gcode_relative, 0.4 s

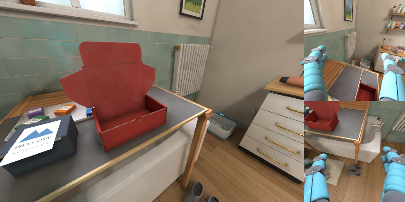R 485 -399 236, 47 62 -63, 81 -58 3, 126, tips 0 -75 146, 12 74 147, -12 74 147. L 521 243 516, 84 -54 -6, -54 -84 2, 126, tips 0 75 145, 12 -74 147, -12 -74 147. Base. Head 4 27. Camera 199 6 279, 89 6 -46, 7 -100 0

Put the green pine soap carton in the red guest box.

T1 G91 G1 X-2.6 Y0.9 Z-1.2 A0.8 B0.9 C0.1 S126.1
